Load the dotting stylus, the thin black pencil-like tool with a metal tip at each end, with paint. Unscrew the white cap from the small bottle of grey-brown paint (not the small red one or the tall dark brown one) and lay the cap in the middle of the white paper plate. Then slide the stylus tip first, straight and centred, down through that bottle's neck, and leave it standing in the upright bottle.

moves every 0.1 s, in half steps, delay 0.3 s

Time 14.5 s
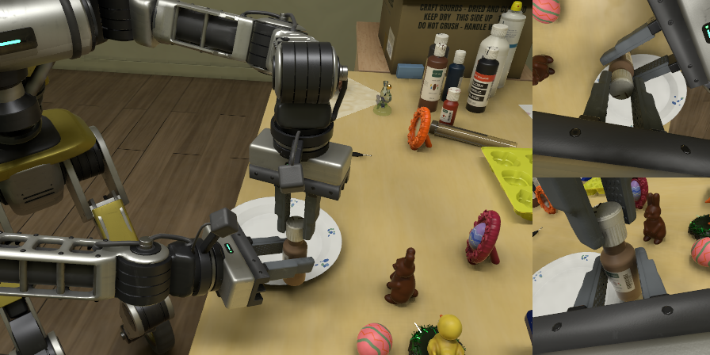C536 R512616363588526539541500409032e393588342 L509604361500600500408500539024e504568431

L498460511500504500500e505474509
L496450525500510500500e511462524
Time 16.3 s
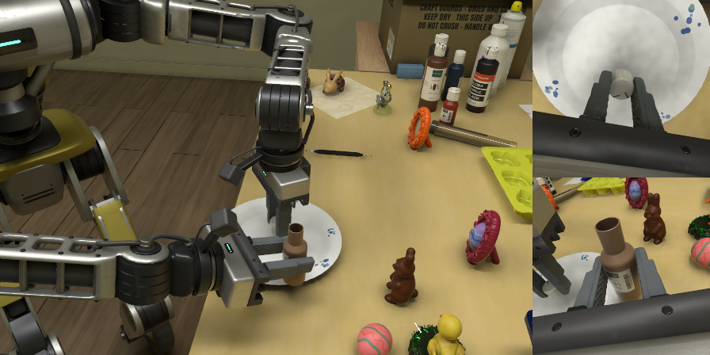C536 R512616363588526539541500409032e393588341 L504632390500600500463500593024e508574462

L500500500499500498500
hold
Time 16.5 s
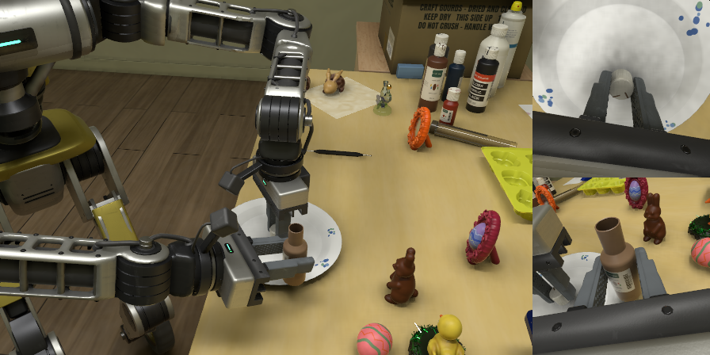C536 R512616363588526539541500409032e393588341 L504634390500600500464499593024e508575462

hold
L500500500500500500516
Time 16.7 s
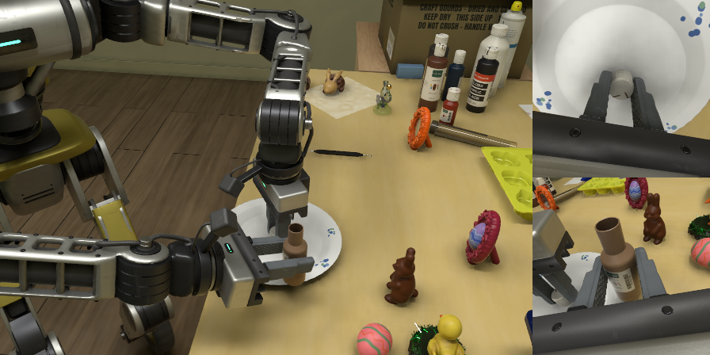C536 R512615363588526539541500409032e393588341 L504634390500600500464500593024e508575462

hold
hold
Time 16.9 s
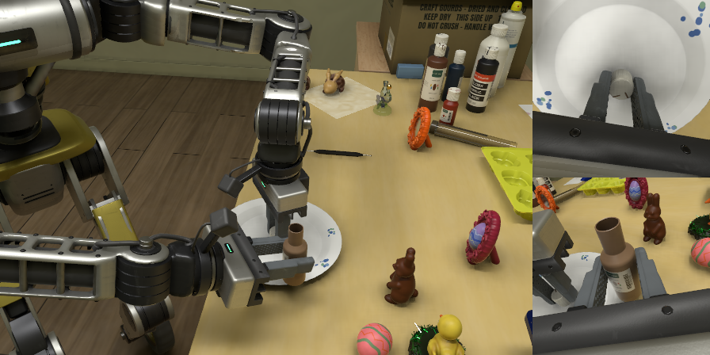C536 R512616363588526539541500409032e393588341 L504634390500600500464500593024e508575462

hold
L500498500
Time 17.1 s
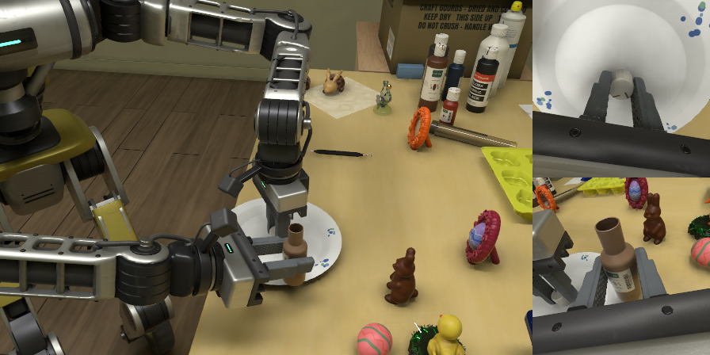C536 R512616363588526539541500409032e393588341 L504634390500600500464500593040e508575462

L500484500
L500466500500502500500
L501444497500516500500
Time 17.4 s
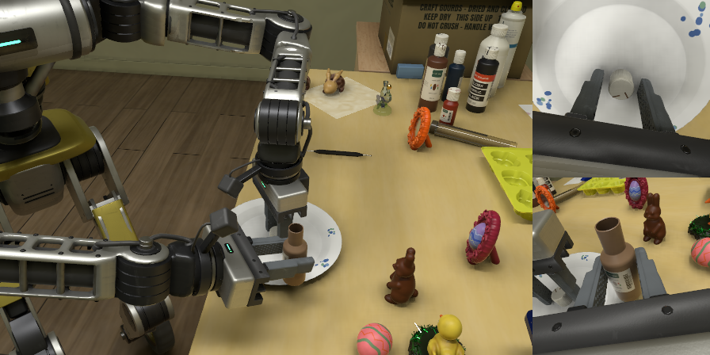C536 R512616363588526539541500409032e393588341 L504634390500600500464500593040e508575462

L502426493500532500500
L503414484500552500500
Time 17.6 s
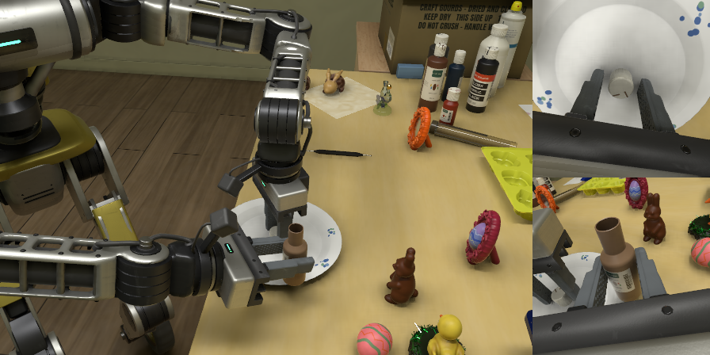C536 R512616363588526539541500409032e393588341 L504630390500600500464500593040e508574462

L503412473501568502500
L506414464501576502500
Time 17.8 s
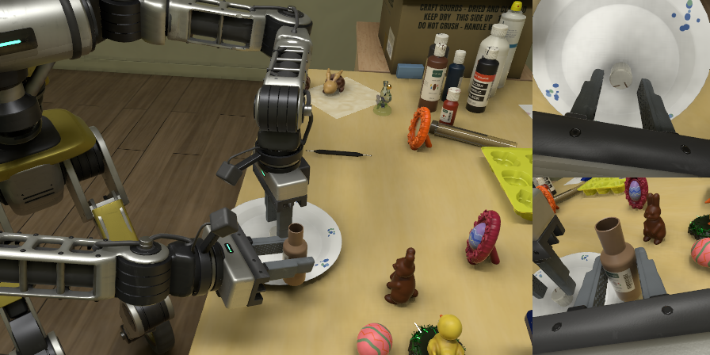C536 R512616363588526539541500409032e393588341 L504624390501600500472500596040e509571461

L508418457500580500500
L510428445500580500500e496462436
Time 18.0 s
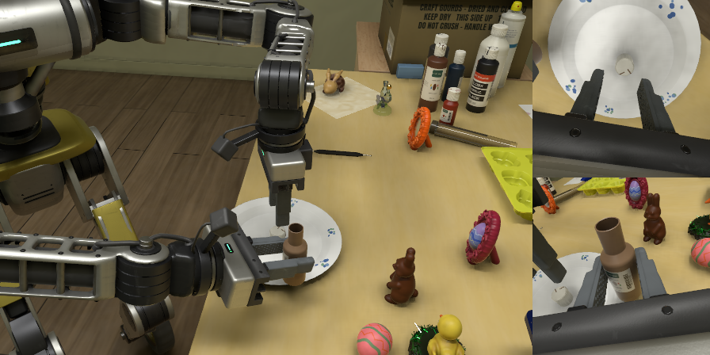C536 R512616363588526539541500409032e393588341 L505612387500600500501500600040e509568458

Re500498500 L512440432500578500500e490452429
L514468421499572498500e484462425
